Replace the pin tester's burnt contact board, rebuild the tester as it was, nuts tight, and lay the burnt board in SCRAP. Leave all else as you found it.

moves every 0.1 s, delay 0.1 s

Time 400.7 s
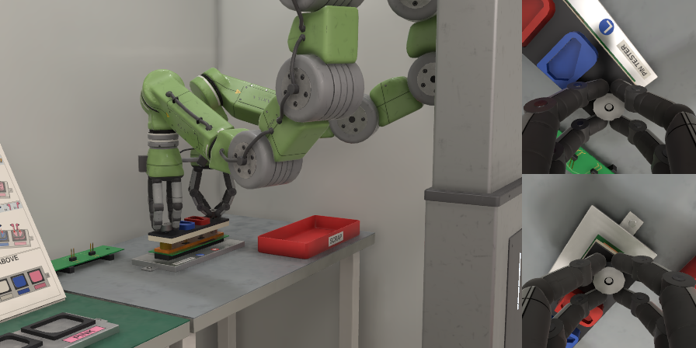C509 R469579657500600500598500521004t519490646i518510647m482511647r482490646e543528636 L448579623500600500537500407001t518508646i518492646m482491646r482509646e497541568

R501499499500438500500t499497500i500502500m500501500r500498500 L501499499500438500500t500501500
R501499499500438500500t499493500i500506500m500505500r500494500 L501499499500438500500t500502500i500498500m500499500r500503501
R501499499500442500500t499493500i500507499m500506499r500493499 L501499499500442500500t500505500i500495500m500496500r500505501
R501499499500463500500t500496500r500495500 L501499499500463500500t500506500i500493500m500494500r500507501
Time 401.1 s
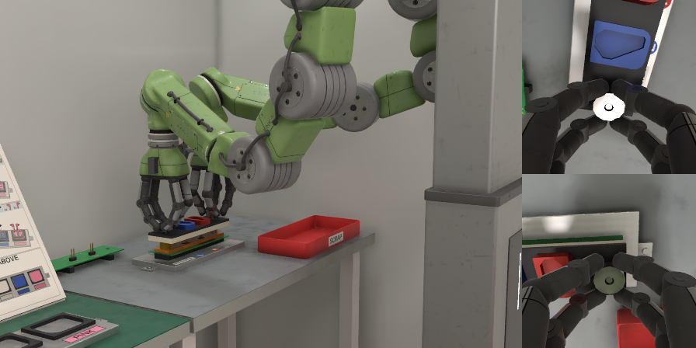C509 R469579657500600500545500589010t518487646i518513647m482513647r482488646e543523636 L448579623500600500596500471002t519509646i518492646m482491646r482509646e496543569

Rt501499500i500501500m500501500r500498500 L501499499500485501500i500493501m500494501r500506501
R501499499500498501500t501501500 Li500494501
Lm500498500r500501500
R501500500500500500500 Li500499500
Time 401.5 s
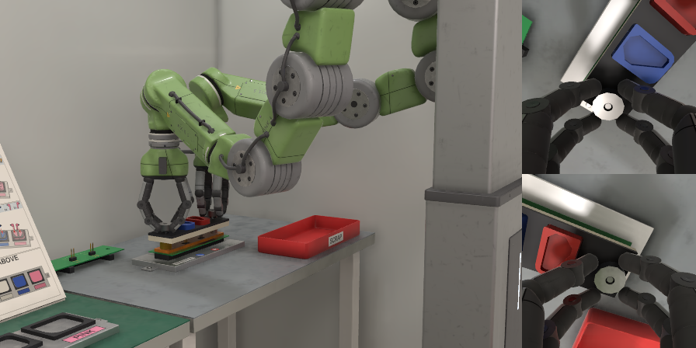C509 R469579657500600500514500599017t518483646i518517647m482516646r482484646e543522636 L448579623500600500600500504015t519515646i518484647m482485647r482516647e496544569

hold
Li500501500
R500499499500504500500 L500500500500504500500
R501499499500525500500 L501499500500525500500
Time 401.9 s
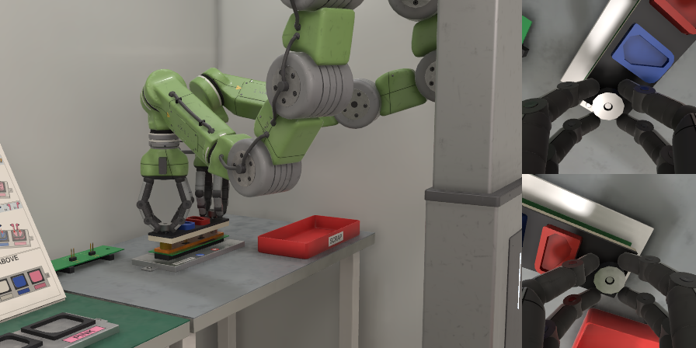C509 R469579657500600500514500599016t519484646i518516647m482516647r482484646e543522636 L448579623500600500600500503016t519515646i518483647m482484646r482516647e496544569

R501499499500547500500 L501499499500547500500
R501499500500559500500 L501499499500559500500
R501499500500562500500 L501500499500561500500
R501500500500562500500 L500499500500562500500
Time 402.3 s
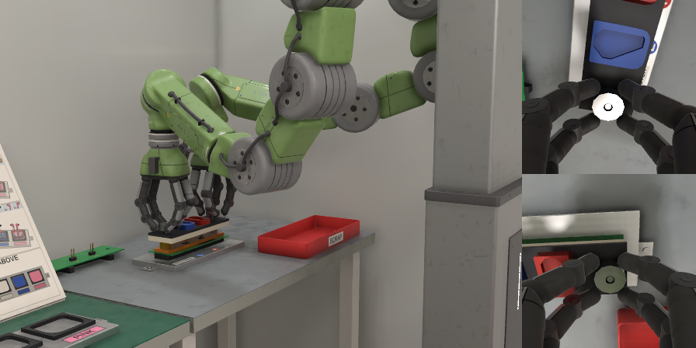C509 R469579657500600500564500577016t519484646i518516647m482516647r482484646e543524636 L448579623500600500587500450015t519515646i518484647m482484646r482516647e497542569

R500499499501561500500 L501499500500562500500
R500499499501561500500 L501499499500562500500
R501499499500562500500 L501500499500562500500
R501500500500562500500 L500500499500562500500
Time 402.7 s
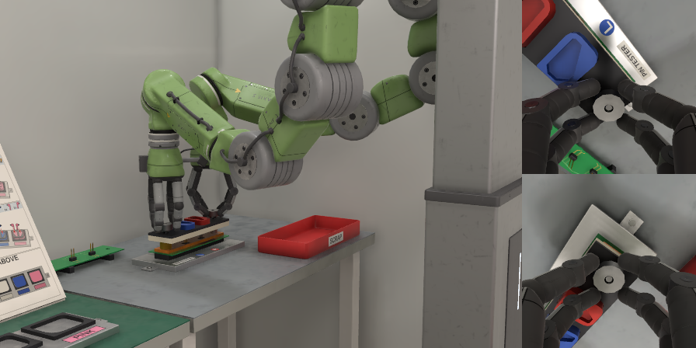C509 R469579657500600500600500500016t519484646i518516647m482516647r482484646e542528636 L448579623500600500516500401015t519515646i518484647m482484646r482516647e497540568

R501500500500562500500 L500499500500561500500
R500499499500562500500 L501499500500561500500
R501499499500562500500 L501499499500562500500
R501499500500562500500 L501499499500562501500
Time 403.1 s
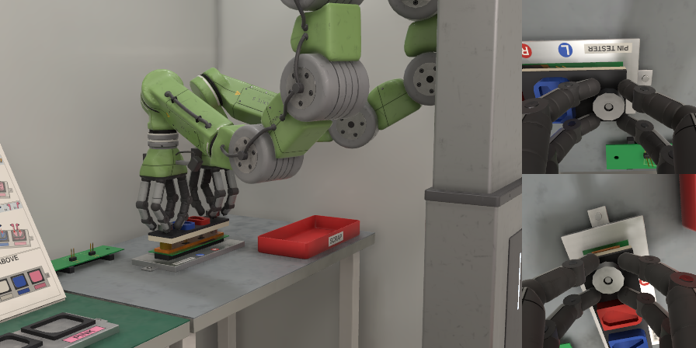C509 R469579657500600500562500422016t519484646i518516647m482516647r482484646e542532636 L448579623500600500434500425015t519515646i518484647m482484646r482516647e497538568

R501500500500562500500 L501499499500562501500
R500499499500561500500 L501499500500562500500
R501500499500561500500 L501500500500562500500
R501500500500562500500 L501500499500562500500
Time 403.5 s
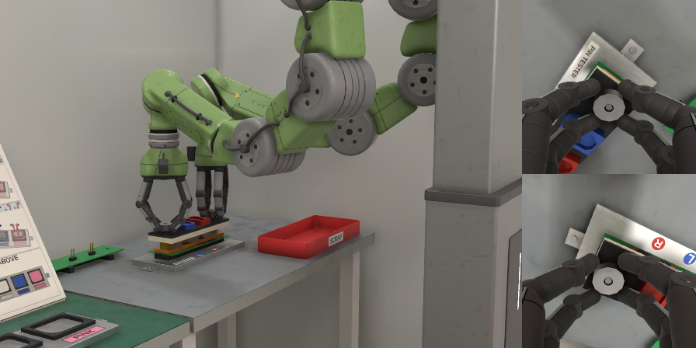C509 R469579657500600500479500402016t519484646i518516647m482516647r482484646e541535636 L448579623500600500400500504015t519515646i518484647m482484646r482516647e498535567

R501500500500562500500 L501500499500561500500
R501499499500562500500 L501499500500561500500
R501499499500561500500e498505501 L501499500500562500500e502483498
R501499500500561500500 L501499499501562500500
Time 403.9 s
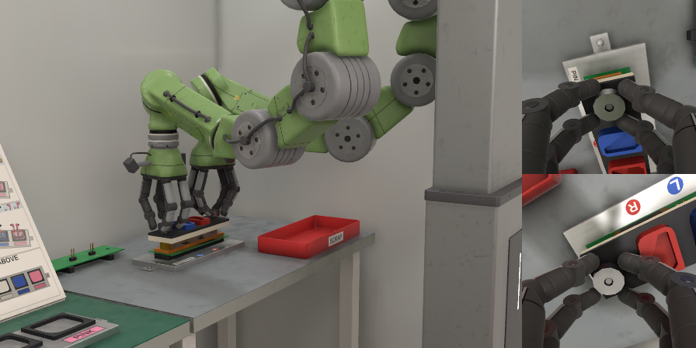C509 R469579657500600500411500455016t519484646i518516647m482516647r482484646e540539637 L448579623500600500440500580015t519515646i518484647m482484646r482516647e498531567

R501499500500562500500 L501499499501562500500
R501500500500562500500 L501500499500561500500
R500499499500562500500t500502500i500497500m500497500r500501500 L500499500500561501500t500498500i500503500m500502500r500497500
R500499499500562500500t500504500i500495500m500495500r500504500 L501499499500562501500t500496500i500506500m500504500r500495500
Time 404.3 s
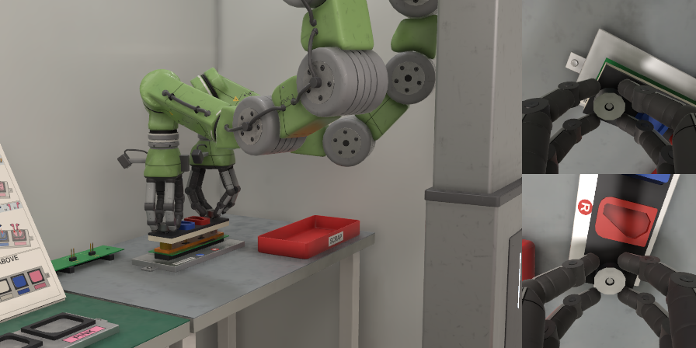C509 R469579657500600500408500540016t519484646i518516647m482516647r482484646e540541637 L448579623500600500524500597015t519515646i518484647m482484646r482516647e499526566

R501499499500558500500t500504500i500495500m500495500r500504501 L501499499501558500500m500504500r500495500
R501499500500537500500t500504501i500496500m500500499r500504501 L501499500500537500500t500497501m500504501
R501499500t499500500i500499499m500498499r500501500 L501500499500515500500t500497499i500506497m500505498r500495498
Rt500502499i500495498m500494498r500504498 Lt500494498i500511496m500510496r500489496
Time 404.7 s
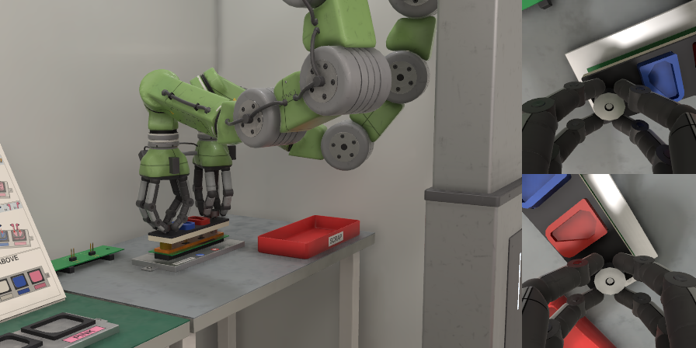C509 R469579657500600500461500592007t519489647i518511647m482512647r482487647e539542637 L448579623500600500584500555006t519511646i518489647m482488647r482511647e499523565

Rt500505497i500490496m500488496r500509496 L501499499t500494497i500510496m500510496
R501499499500496500500t500507497i500488495m500487495r500511495 L501499500500495500500
R501499499500476500500t500506497r500511495 L501499500500475500500
R502499499500453501500i500492496 L501498500500453500500m500505498r500494497
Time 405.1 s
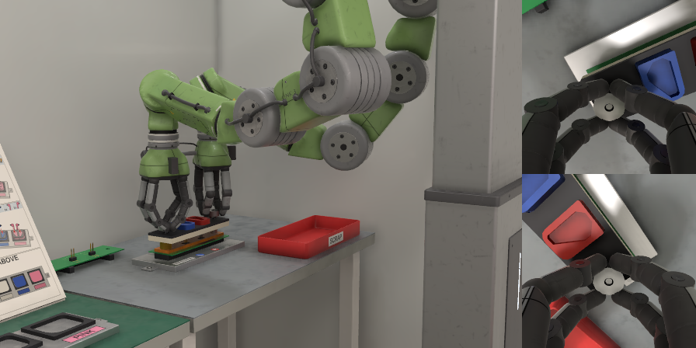C509 R469579657500600500461500592000t518491645i518507645m482509646r482489646e539542637 L448579623500600500584500554000t519508645i518492646m482493645r482507645e499523565

R501499499500440501500i500494497 L501498499500441500500m500506498r500494497
R501498499500438500500t500505498i500491496m500490496r500508497 L501498499500438500500t499496499i500508497m500507497r500493497
R501498498500438500500 L501498500500438500500i500509496r500492496
R501498498500438500500 L501498500500438500500t500495498i500508496
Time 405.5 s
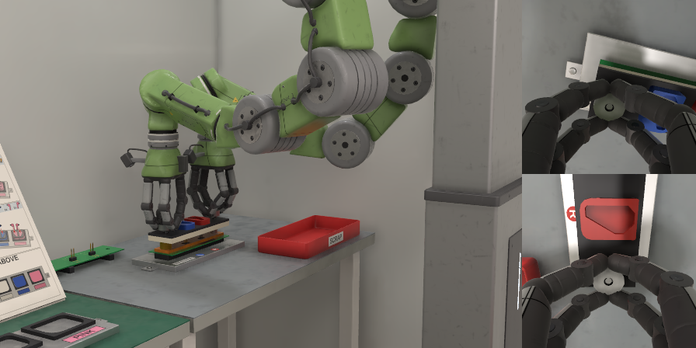C509 R469579657500600500409500540000t519493644i518506645m482506645r482492644e539541637 L448579623500600500524500597000t519508645i518493646m482493645r482506645e499526566

R501498499500438500500 L501498499500438501500t500496499i500506497m500505498r500495498
R501499499500438500500 L501498499500438500500t500498499i500504498m500503499r500497499
R502499499500438500500 L501499499500438500500t499499500i500502499m500502500r500499500
R502498499500438500500 L501499499500438500500t499500500i500501500m500501500r500499500
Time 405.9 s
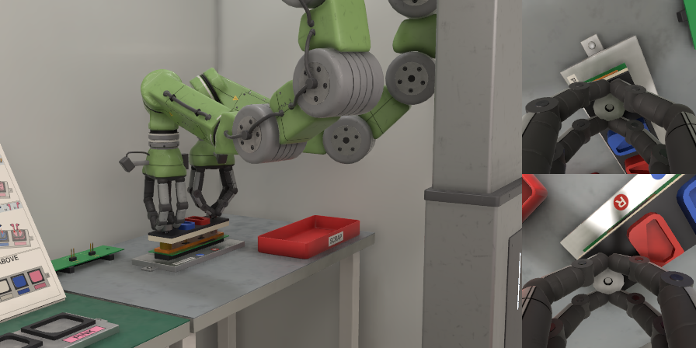C509 R469579657500600500411500455000t519493644i518506645m482506645r482492645e540539637 L448579623500600500440500580000t519507645i518493645m482493645r482506645e499530566

R502499499500438500500 L501499499500439500500i500501500m500501500r500500499
R501499499500438500500 L501499499500438500500i500501500m500500499r500501500
R501498499500438500500 L501499499500438500500i500500499m500499500
R501498500500438500500 L501499499500438500500t500501500
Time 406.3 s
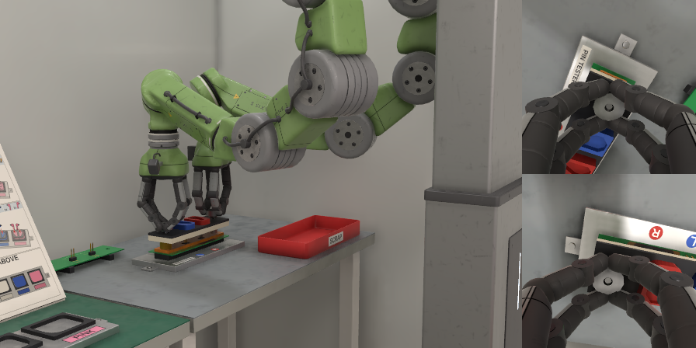C509 R469579657500600500479500402000t519493645i518506645m482505645r482492645e541536637 L448579623500600500400500504000t519508646i518493646m482493645r482507646e499533566

R501499500500439501500 L501499499500438499500i500499500
R501499500500439501500 L501499499500438499500r500501500
R501498500500438500500 L501499499500438500500t500499500i500502500m500502500r500499500
R501498499501438500500 L501499499500439500500t500497499i500504498m500504498r500496498
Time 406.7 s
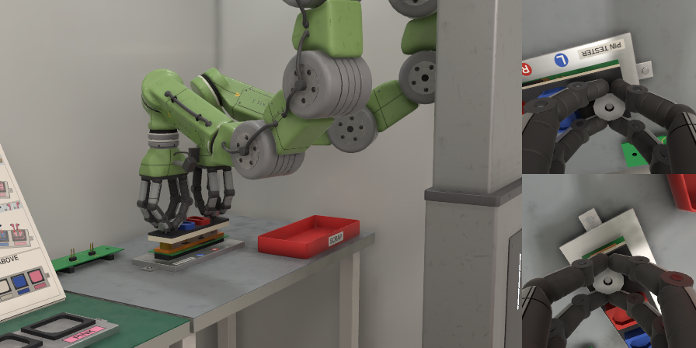C509 R469579657500600500562500422000t519493644i518506645m482505645r482492645e542533636 L448579623500600500434500425001t519509646i518492646m482492646r482507646e498536567

R500499499500437500500 L501499499500438500500i500505498m500505498
R500499499500438500500 L501499499500438500500i500503499m500503499r500498499
R500498499500439501500 L501499499500438500500t499499500i500502500m500502500r500499500
R500498499500438501500 L501499499500438500500t499500500i500501500m500501500
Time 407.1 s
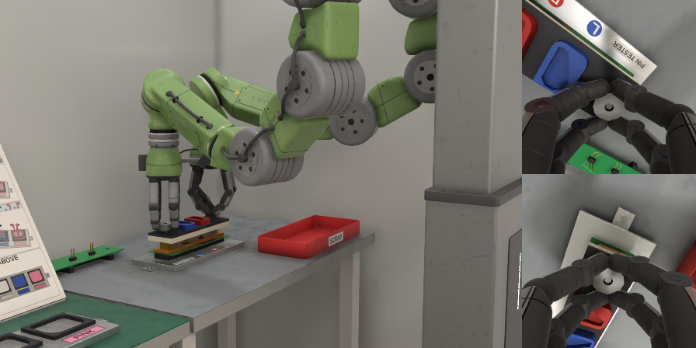C509 R469579657501600500600499499000t519493644i518506645m482505645r482492645e542530636 L448579623500600500516500401000t519508646i518492646m482492646r482507645e497539568

R500499499500438500500 L501499499500438500500r500500499
R500499499500438500500t499505498i500490496r500509496 L501500499501439500500i500500499m500501500r500501500
R500498498500438500500t499501500i500495498m500496498r500505498 L501499499501438500500t500502500i500498500m500499500r500502500
R500498498500442500500t499495501i500503500m500504500r500497500 L501499499500442500500t500505501i500495501m500495501r500506501
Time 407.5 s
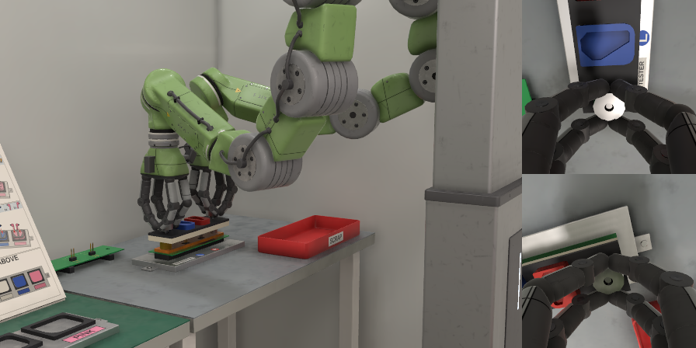C509 R469579657500600500564500577000t519494644i518506645m482505645r482492645e543526636 L448579623500600500587500450000t518509646i518492646m482492646r482507645e497542569

R501499498500463500500t499491502i500509502m500509502r500492502 L501499499500463500500t500507501i500493501m500493501r500508501
R501499499500485500500t499491502i500509502m500510502r500491502 L501499499500485500500i500493501m500493501r500508501
Rt500493501i500508501m500509501e500489501 Li500494500m500496500r500506501e499501501
Rt500497500i500504500 Lr500502500
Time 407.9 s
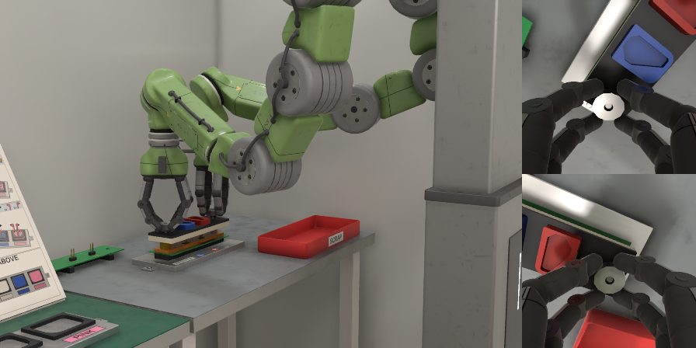C509 R469579657500600501514499599012t518486646i518514646m482513646r482486646e543524636 L448579623500600500600500504013t519515647i518486647m482486647r482514646e496543569

Rt501500500i500501500m500501500r500499500 Li500499500
Rt500501500i500499500
R501499499500504500500m500499500 L501500500500504500500i500501500
R501499499500521500500 L501500500500522500500
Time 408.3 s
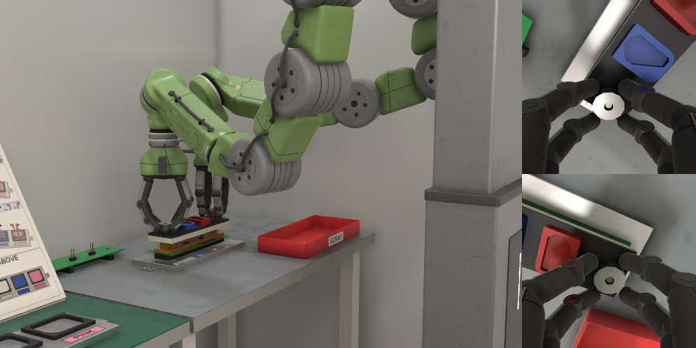C509 R469579657500600501514499599018t519483647i518517647m482517647r482484646e543521636 L448579623500600500600500504017t519516647i518483647m482484647r482516647e496543569

R500499499500541500500 L501499499500541500500
R501500500500551500500 L501499499500551500500
R501500500500554500500 L501499499500554500500
R501499500500553501500 L500499500500554500500
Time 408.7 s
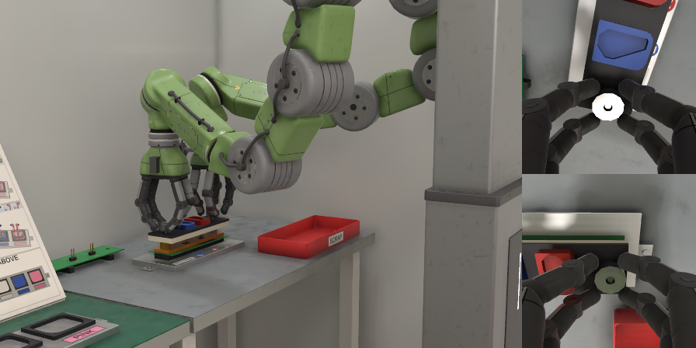C509 R469579657500600500558500581017t518484647i518516647m482517647r482484646e543523636 L448579623500600500590500457016t519516647i518484647m482484647r482516647e497542569

R500499499500554501500 L501499499500554500500
R501500499500554500500 L501499499500553500500
R501499499500554500500 L501500499500553500500
R501499499500553500500 L500500500500554500500
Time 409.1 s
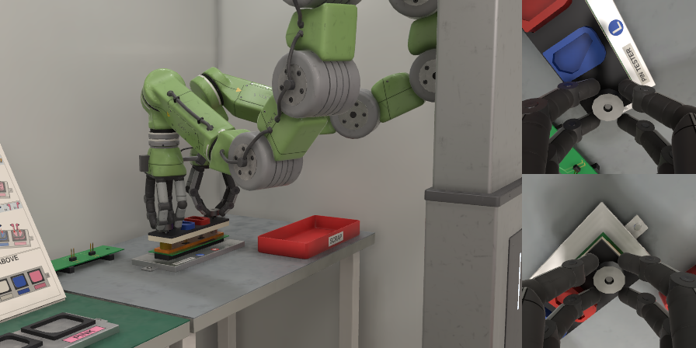C509 R469579657500600500598500518017t518484647i518516647m482517647r482484646e543527636 L448579623500600500535500406016t519516647i518484647m482484647r482516647e497541568

R501500500500553500500t500503500i500497500m500497500r500502500 L500499500500554500500t500497500i500503500m500503500r500497500
R501500500500554500500t500505500i500495500m500495500r500505500 L501499500500554500500t500494500i500505500m500506500r500495500
R500499500500550500500t500505500i500495500m500495500 L501499499500550500500i500505500
R501499499500532500500t500504500i500496500m500496500r500505500 L501499499500532500500t500498499i500502499m500503499r500498499
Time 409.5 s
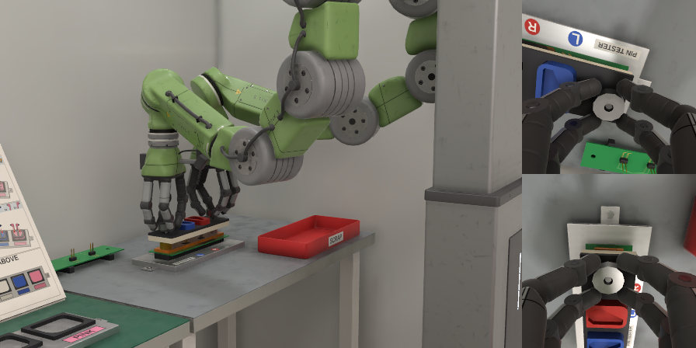C509 R469579657499600500583501444012t518486647i518514647m482514647r482485646e542530636 L448579623500600500459500409011t519513647i518486647m482486647r482514647e497538568

R501499499500513500500t500503498i500496498m500496498r500503498 Lt500496498i500506497m500506497r500494497
Rt500508497i500490496m500490496r500509496 L501500500500502500500t500493496i500511495m500510495r500489495
Rm500490496 Lt500494497
R500499499500496500500 L501499499501496500500t500495498m500509496r500491497
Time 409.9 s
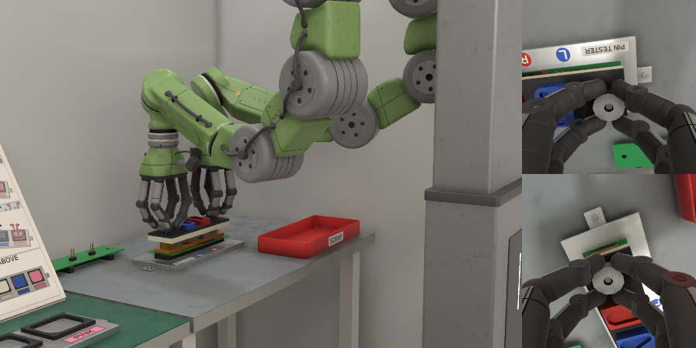C509 R469579657500600500563500423002t519490646i518509645m482510645r482490645e542532636 L448579623500600500435500424002t519508645i518490645m482491645r482510645e497538568

R500499499500478500500 L501498499501478500500t500495498i500506498
R501499499500459500500 L501498499500459500500m500508497
R501499499500448500500t499504498i500493497m500494497r500507497 L501498499500449500500t499494498i500507497m500509496r500493497
R501499499500446500500t499505498i500492497m500493497r500508497 L501499499500446500500m500510496r500492497
